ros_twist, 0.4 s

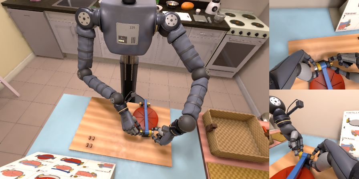R 532 110 75, 20 66 -72, 95 4 29, 9, tips 15 30 124, 15 65 126, 6 43 74, -10 40 66, -21 39 60. L 537 182 72, -55 -53 -65, -75 -3 66, 9, tips 14 -30 125, 15 -64 126, 7 -43 74, -10 -40 66, -21 -39 59. Camera 811 55 770, -64 1 -77, -5 100 5

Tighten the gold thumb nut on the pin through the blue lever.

right_twist: {linear: {x: 0.004, y: 0.000, z: -0.002}, angular: {x: -0.05, y: 0.61, z: 0.00}}
right_gripper: {position: 0.000}
right_thumb: {thumb_x: 0.003, thumb_y: 0.040, thumb_z: -0.013}
right_index: {index_x: 0.006, index_y: -0.043, index_z: -0.015}
right_middle: {middle_x: 0.000, middle_y: 0.000, middle_z: -0.008}
right_ring: {ring_x: 0.000, ring_y: 0.000, ring_z: -0.008}
right_little: {little_x: 0.002, little_y: 0.000, little_z: -0.007}
left_twist: {linear: {x: -0.001, y: 0.001, z: 0.000}, angular: {x: 0.04, y: -0.64, z: 0.00}}
left_gripper: {position: 0.000}
left_thumb: {thumb_x: 0.001, thumb_y: -0.025, thumb_z: -0.004}
left_index: {index_x: 0.003, index_y: 0.015, index_z: -0.005}
left_middle: {middle_x: 0.000, middle_y: 0.000, middle_z: -0.008}
left_ring: {ring_x: 0.000, ring_y: -0.002, ring_z: -0.007}
left_little: {little_x: -0.001, little_y: 0.000, little_z: -0.004}
